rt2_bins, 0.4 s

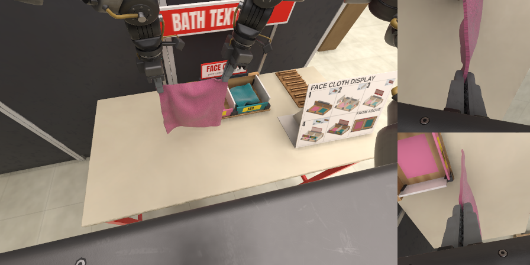R 567 -208 320, -1 26 -96, -100 -2 1, 2. L 560 24 322, 0 0 -100, -100 -2 0, 3. Base. Head -12 58. Camera 116 -18 721, 52 -11 -85, -21 -98 0

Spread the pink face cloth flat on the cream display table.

0 106 127 81 128 128 128 254 106 128 81 128 128 128 255 128 128 128 128 128
